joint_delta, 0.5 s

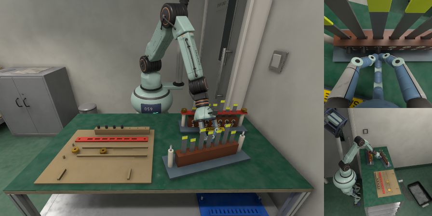R joints -32 35 113 59 -15 74, 525 282 58, 58 14 -80, -17 -94 -29, 0, tips 0 -6 146, 6 4 147, -7 4 147. Torso joints 313. Base. Camera 1039 66 493, -88 1 -47, 1 100 0

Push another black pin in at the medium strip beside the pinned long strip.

R505511478528507467501t500509495i486492491m512492492 B500500500
